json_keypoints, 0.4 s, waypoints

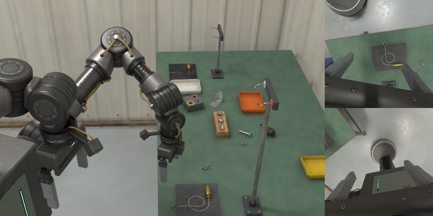R 316 31 616, 0 0 -100, 0 -100 0, 110. L 367 517 235, 0 0 -100, 0 100 0, 110. Camera 721 -507 1272, -28 76 -59, 94 34 -1
{"right": {"points": [315.7, 31.0, 735.5, 315.6, 95.9, 615.5, 315.6, -34.1, 615.6]}, "left": {"points": [367.2, 516.5, 354.8, 367.1, 581.5, 234.8, 367.1, 451.5, 234.8]}}

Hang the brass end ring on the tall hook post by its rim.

{"right": {"points": [314.7, 30.0, 697.7, 314.7, 95.1, 577.7, 314.7, -34.9, 577.7]}, "left": {"points": [366.8, 515.8, 317.0, 366.8, 580.8, 197.0, 366.8, 450.8, 197.0]}}
